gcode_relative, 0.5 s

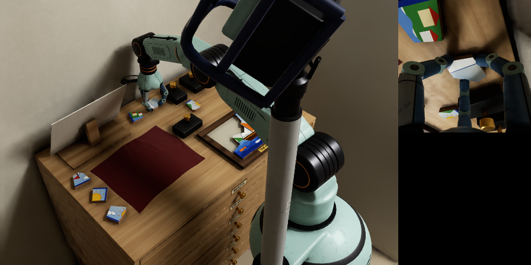R 686 -44 18, -1 0 -100, 49 -87 0, 43, tips 0 -29 147, 25 14 146, -26 15 147. Base. Camera -316 697 1027, 52 -51 -69, -70 -71 0

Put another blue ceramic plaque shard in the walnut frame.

G91 G1 X-0.8 Y-0.7 Z15.8 A0.0 B0.0 C0.5 S27.7
M100 (index) 0.9 0.4 1.4
M100 (middle) -0.7 0.5 1.0
